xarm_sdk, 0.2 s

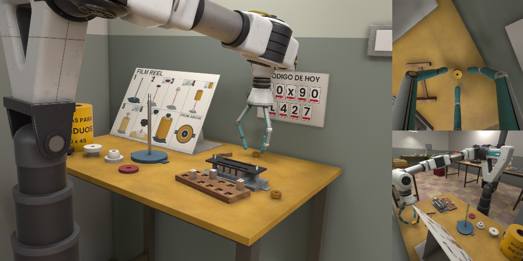R 698 -93 834, 0 1 -100, 54 -84 -1, 58, tips 0 -36 200, 31 18 199, -31 18 199. Base. Camera -329 -737 1162, 73 65 -23, 67 -74 3
arm.set_servo_cartesian([698.2, -93.3, 833.8, -179.6, -0.1, 32.4])
arm.set_gripper_position(283)
arm.move_thumb(0.0, -35.8, 199.7)
arm.move_index(30.7, 17.6, 199.3)
arm.move_middle(-30.7, 17.6, 199.2)
base.move(0.0, 0.0, 0.0)

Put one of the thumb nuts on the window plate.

arm.set_servo_cartesian([698.2, -93.9, 827.4, -180.1, 0.0, 31.6])
arm.set_gripper_position(246)
arm.move_thumb(0.0, -29.8, 199.7)
arm.move_index(26.1, 15.1, 199.3)
arm.move_middle(-26.2, 15.0, 199.2)
